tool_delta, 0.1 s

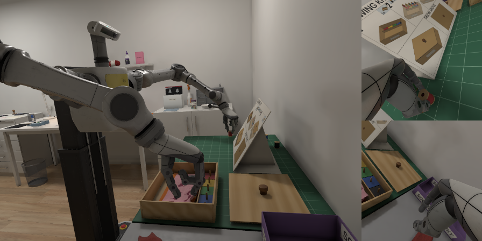R -10 257 450, 0 100 0, 99 0 15, 10, tips 16 32 134, 17 69 135, 7 47 80, -11 43 71. L 286 374 1341, 0 100 0, -56 0 83, 10, tips 15 -32 134, 17 -69 135, 7 -48 70, -11 -45 62. Base. Camera 430, -2 21 98, 100 8 0

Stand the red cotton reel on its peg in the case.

R500500500500500500501t500500500i500500500m500499500r500500500 L514491469500500500490t501487496i502512496m500499498r500499499 B500500500
